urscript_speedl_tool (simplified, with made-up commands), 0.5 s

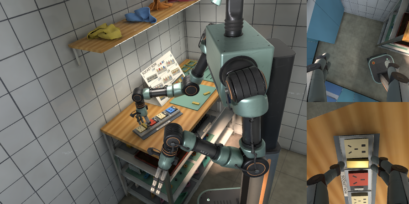R -204 956 1162, 0 100 0, -63 0 77, 62, tips 0 -41 146, 12 39 147, -12 39 147. L -83 795 614, -29 96 1, 38 11 92, 126, tips 0 75 145, 12 -74 147, -12 -74 147. Base. Camera 1011, -9 56 82, 99 15 0

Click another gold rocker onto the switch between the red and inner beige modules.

right: speedl(in_tool([0.000, 0.001, -0.038, 0.00, 0.00, 0.00]), a=5)
right: rq_move(124)
right: set_thumb([0.000, 0.000, 0.000])
right: set_index([0.000, 0.000, 0.000])
right: set_middle([0.000, 0.000, 0.000])
left: speedl(in_tool([0.000, 0.000, 0.000, 0.00, 0.00, 0.00]), a=5)
left: rq_move(0)
left: set_thumb([0.000, 0.000, 0.000])
left: set_index([0.000, 0.000, 0.000])
left: set_middle([0.000, 0.000, 0.000])
set_base([0.000, 0.000, 0.000])
